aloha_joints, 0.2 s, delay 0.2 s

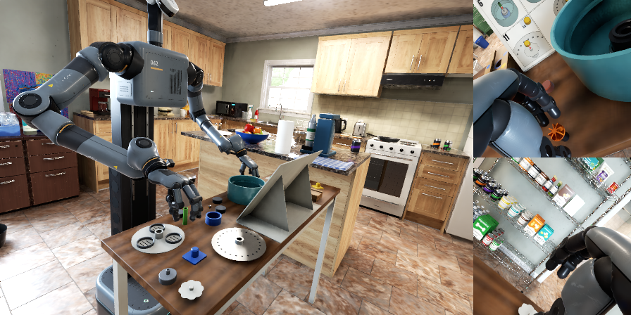R joints -3 52 -33 101 -27 -32 80, 568 -313 150, 42 -8 -90, 90 -1 43, 55, tips 16 11 123, 27 82 124, 6 83 125, -13 40 66. L joints -27 40 -19 109 2 -37 40, 391 343 34, 1 0 -100, -100 -8 -1, 35, tips 17 -21 124, 26 -73 125, 6 -73 124, -13 -40 67. Torso joints 814. Camera 955 -721 451, -51 83 -24, 84 54 9
[-0.479, 0.691, -0.327, 1.911, 0.040, -0.650, 0.696, 0.37, 0.017, -0.021, 0.124, 0.026, -0.073, 0.125, 0.006, -0.073, 0.124, -0.013, -0.040, 0.067, -0.049, 0.915, -0.577, 1.760, -0.477, -0.558, 1.399, 0.57, 0.016, 0.011, 0.123, 0.027, 0.082, 0.124, 0.006, 0.083, 0.125, -0.013, 0.040, 0.066, 0.814]

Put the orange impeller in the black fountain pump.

[-0.478, 0.689, -0.327, 1.911, 0.039, -0.651, 0.696, 0.25, 0.017, -0.028, 0.124, 0.026, -0.067, 0.125, 0.006, -0.068, 0.124, -0.013, -0.040, 0.067, -0.049, 0.915, -0.577, 1.760, -0.477, -0.558, 1.399, 0.57, 0.016, 0.011, 0.123, 0.027, 0.082, 0.124, 0.006, 0.083, 0.125, -0.013, 0.040, 0.066, 0.814]
